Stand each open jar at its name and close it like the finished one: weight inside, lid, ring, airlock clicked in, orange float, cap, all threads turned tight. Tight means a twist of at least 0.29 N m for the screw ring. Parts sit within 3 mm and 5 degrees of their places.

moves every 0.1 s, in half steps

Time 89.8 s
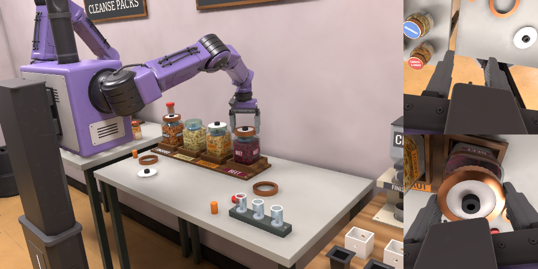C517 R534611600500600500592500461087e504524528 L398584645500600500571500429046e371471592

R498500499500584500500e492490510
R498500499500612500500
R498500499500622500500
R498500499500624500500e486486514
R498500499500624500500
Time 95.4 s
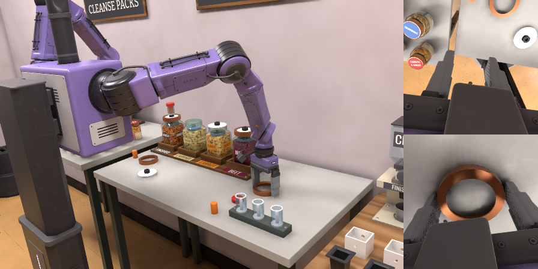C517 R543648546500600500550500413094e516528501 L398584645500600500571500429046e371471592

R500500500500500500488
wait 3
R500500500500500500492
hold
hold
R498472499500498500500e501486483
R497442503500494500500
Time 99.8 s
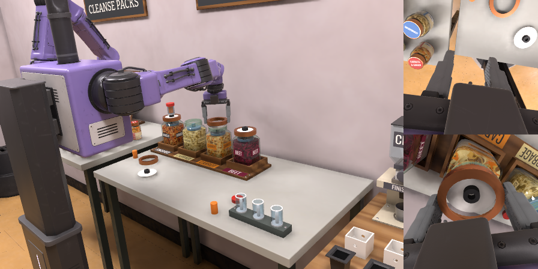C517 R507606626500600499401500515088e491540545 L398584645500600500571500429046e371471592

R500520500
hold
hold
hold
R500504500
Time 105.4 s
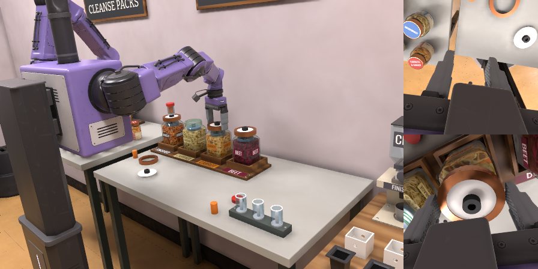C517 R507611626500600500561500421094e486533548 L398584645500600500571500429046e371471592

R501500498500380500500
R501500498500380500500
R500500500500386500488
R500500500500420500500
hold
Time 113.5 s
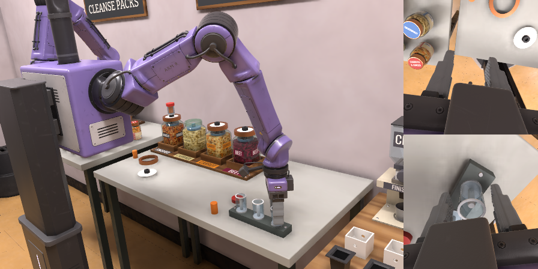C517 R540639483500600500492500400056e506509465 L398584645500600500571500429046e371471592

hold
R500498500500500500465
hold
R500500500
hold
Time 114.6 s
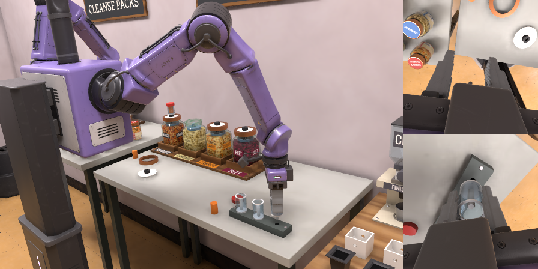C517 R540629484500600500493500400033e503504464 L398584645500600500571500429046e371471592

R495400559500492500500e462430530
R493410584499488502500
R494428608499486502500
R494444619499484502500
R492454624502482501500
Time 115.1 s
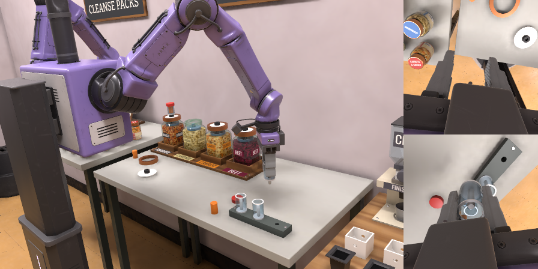C517 R539611505500600499503499400033e496491474 L398584645500600500571500429046e371470592

R492458624502482501500
R491458626502482501500e503496551
R493460627502482501500
R493460627502482501500
R494460625502482501500
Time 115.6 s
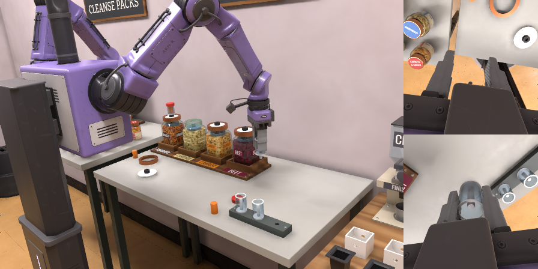C517 R537602533500600500517500401033e497489487 L398584645500600500571500429046e371471591

R494458625500482500500
R493458627501482498500
R493458627503482499500e501512565
R491458626502482501500e502518564
R492458624502482501500e502522568
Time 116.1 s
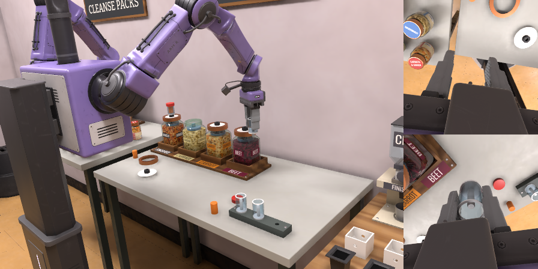C517 R536593562500600499531500405033e497491502 L398584645500600500571500429046e371471591

R494460625500482500500e497524575
R494460625500482500500
R493462627502482501500
R492476624503484499500
R493496616503484499500
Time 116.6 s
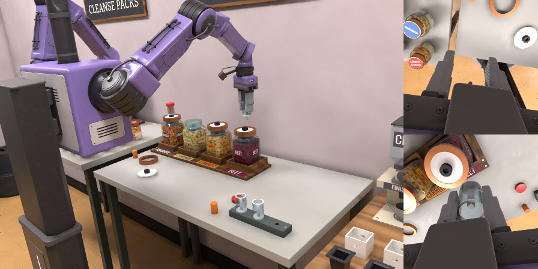C517 R534585590500600499543500410033e495499520 L398584645500600500571500429046e371470592

R494526586501488498500
R497546553501492498500
R501542524
hold
R501506498502500501500
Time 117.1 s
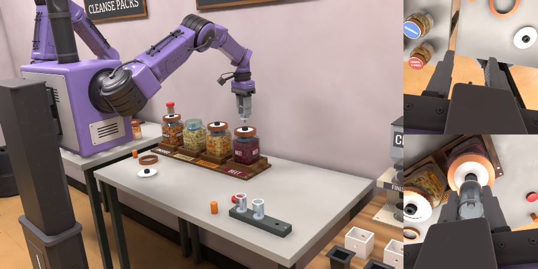C517 R534592600500600500548500412033e495508531 L398584645500600500571500429046e371471592

hold
hold
R498512499
R496526498
R496542498
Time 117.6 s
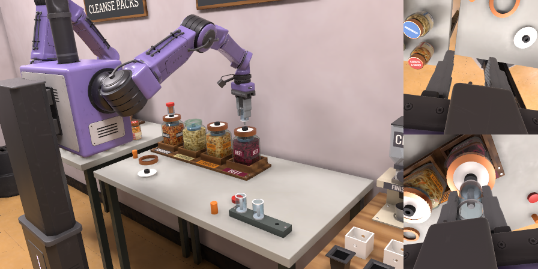C517 R533594600500600500548500412033e495509531 L398584645500600500571500429046e371471592

R496544498
R498532499
R500516500
hold
hold
hold
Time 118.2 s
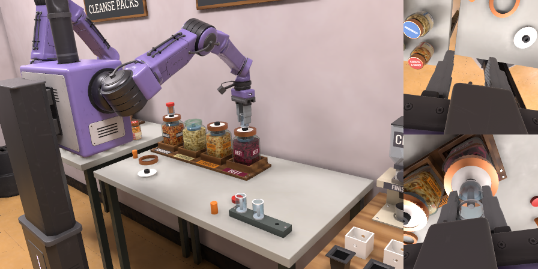C517 R533600599500600500548500412033e496511532 L398584645500600500571500429046e371471592

R501504498
R500508500
R500514500
R500516500
R500522500
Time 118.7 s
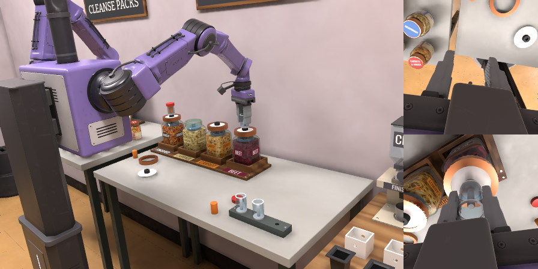C517 R533600599500600501548500412033e496512532 L397584645500600500571500429046e371470592

R500526500
hold
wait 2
R498512499
R498502499499500502515
R500500500
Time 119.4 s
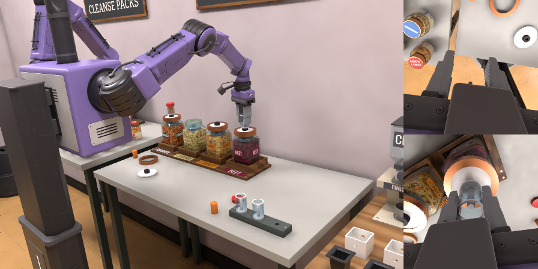C517 R533600599500600500547500412033e496512532 L398584645500600500571500429046e371471592

R500498500
hold
hold
hold
R500496500
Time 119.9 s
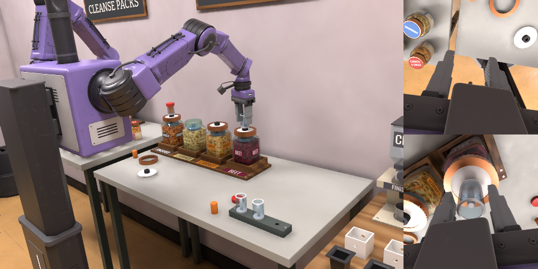C517 R533600599500600500547500412048e496512532 L398584645500600500571500429046e371471592

R500474500
R501448498e497478486
R499424493e496466479
R498416484500502500500e494458472
R499434456500506500500e495444455
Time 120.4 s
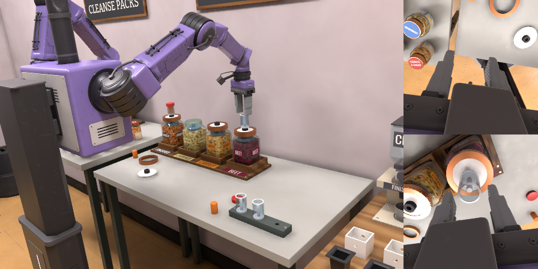C517 R533589598500600500547500412048e495506529 L398584645500600500571500429046e371471592

R496462425500512500500e498438436
R497500397500516500500e504440424
R494526383500518500508e505450420
R493544376497520501500e506460422
R492550378497520501500
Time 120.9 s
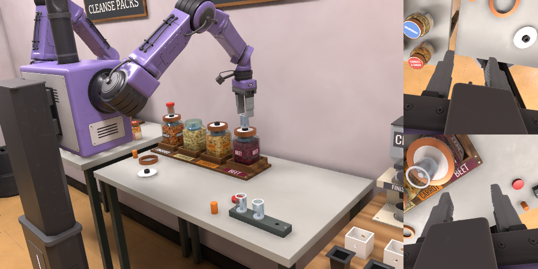C517 R532588577500600501537500407056e495493512 L398584645500600500571500429046e371471592

R494552378499518502500
R494552378500518500500
R494550378500518500500
R492550378498520499500
R492550378497520501500
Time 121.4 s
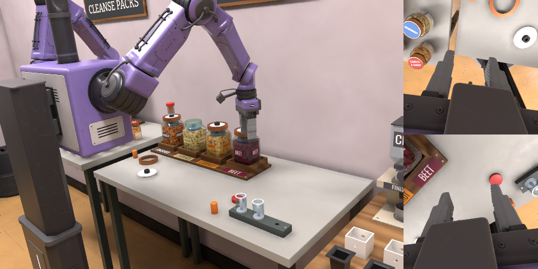C517 R531600549500600501522501403056e495489498 L398584645500600500571500429046e371471592

R494552378497520501500e501496444
R494552378500518500500
R494552378500518500500
R494550378500520500500
R494550378498520499500
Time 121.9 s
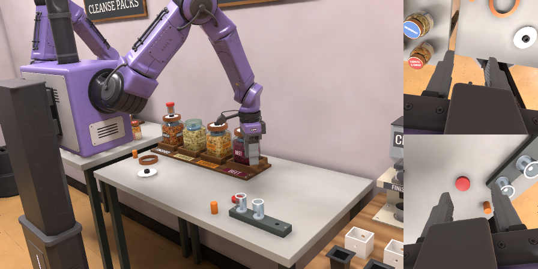C517 R529612522500600501508501400056e496489486 L398584645500600500571500429046e371471592

R494550378498520499500
R495548381498518499500
R494542394498516499500
R495536413499514502500
R497522449
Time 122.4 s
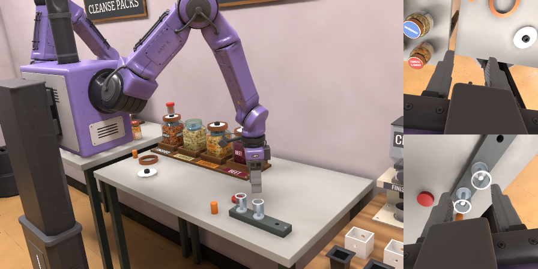C517 R528621499500600500495500400056e497491477 L398584645500600500571500429046e371471592

R500510478
R500500496498500499500
hold
hold
R502520501e514514502
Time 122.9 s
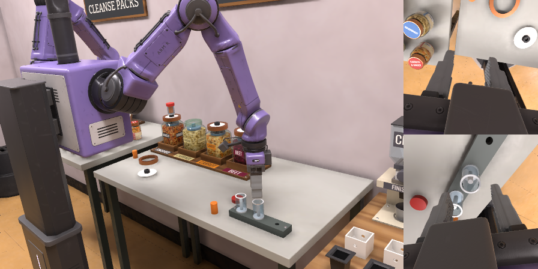C517 R528623494500600500492500400056e497492476 L398584645500600500571500429046e371471592

R504540500
R506562500
R506570500
R502566501
R500552500
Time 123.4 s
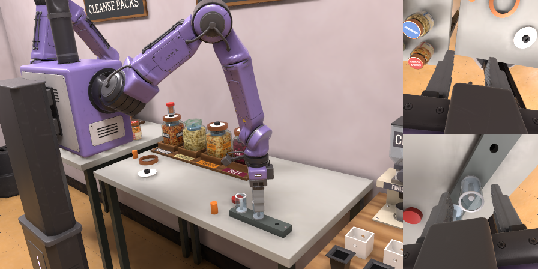C517 R529635494499600500492500400056e505501480 L398584645500600500571500429046e371471592

R497530501
hold
hold
R500498500501500498465
hold
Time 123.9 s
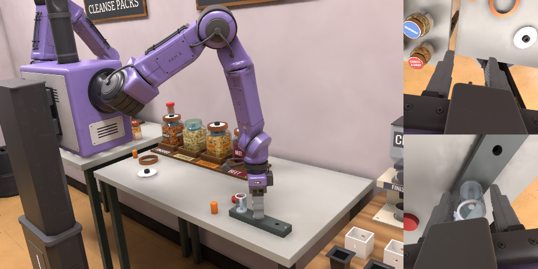C517 R529639494500600500492500400038e507504482 L398584645500600500571500429046e371471592

R500500500500500500500
R500500500
hold
hold
R500474500
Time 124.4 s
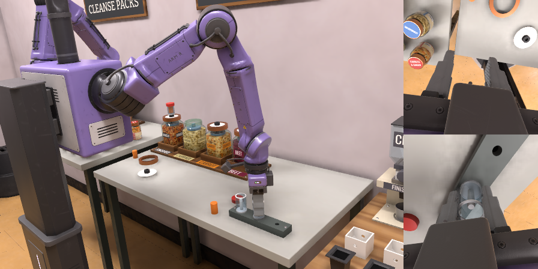C517 R529639494500600500492500400033e507504481 L398584645500600500571500429046e371471592

R499448502
R498418510
R495404522500498500500e443434474
R492400546500494500500e443436487
R488408571500490500500e448444505
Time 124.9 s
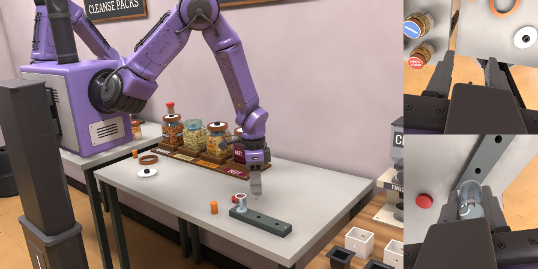C517 R528620500501600500494500400033e498492477 L398584645500600500571500429046e371471592

R484422595499488502500e461456525
R482438607499486502500e473470539
R480454615499486502500e485482548
R479462619500484500500e491490553
R478466621500484500500
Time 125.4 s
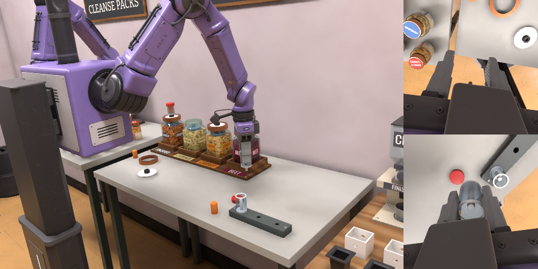C517 R524608524500600499505499400033e491485486 L398584645500600500571500429046e371471591

R478468621502484501500
R480468622502484501500
R479468623502486501500
R479468623502486501500
R480468622502486501500e499510556
